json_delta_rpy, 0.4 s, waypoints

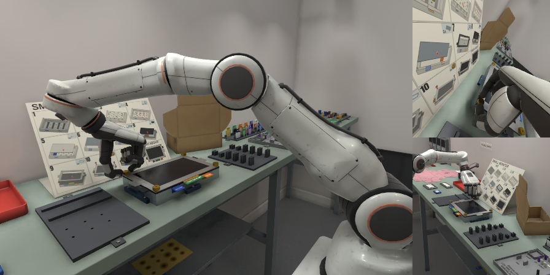R 680 184 40, -1 -5 -100, 3 -100 5, 9, tips 25 45 154, 26 86 156, 9 64 89, -14 61 80, -31 60 72. Base. Camera 11 531 339, 66 -71 -25, -73 -68 -2

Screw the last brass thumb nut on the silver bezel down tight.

{"arm": {"position": {"x": 0.3, "y": -0.6, "z": 0.6}, "rotation": {"roll": 0.5, "pitch": -0.1, "yaw": 33.8}, "grip": 0.09, "thumb": {"thumb_x": -0.2, "thumb_y": -1.5, "thumb_z": 1.0}, "index": {"index_x": -0.9, "index_y": 4.9, "index_z": 0.0}, "middle": {"middle_x": 0.0, "middle_y": -2.2, "middle_z": 15.0}, "ring": {"ring_x": 0.2, "ring_y": -3.8, "ring_z": 7.6}, "little": {"little_x": 0.3, "little_y": -3.4, "little_z": 7.0}}, "base": {"forward": 0.0, "left": -0.1, "turn_left": 0.0}}
